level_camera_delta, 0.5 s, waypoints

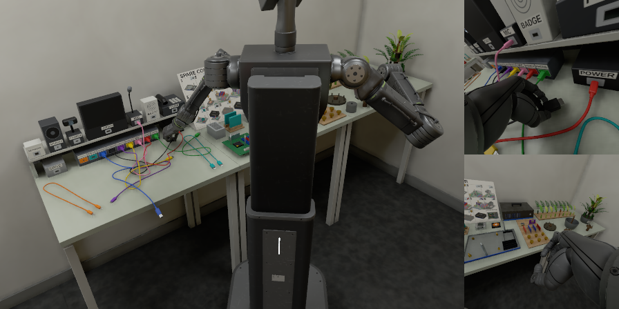R 489 674 1461, -49 87 11, 21 0 98, 8, tips 15 25 91, 15 55 92, 5 36 62, -8 34 56, -18 33 50. L -332 907 1569, 2 96 28, 100 0 -5, 10, tips 12 -28 104, 20 -54 105, 4 -47 105, -8 -34 52, -18 -33 47. Base. Camera 935, -3 54 84, 100 5 0

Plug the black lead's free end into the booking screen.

R500500500 L499484494500500500490t504472488i498516495m500513493r500500497l500499498 B500500500
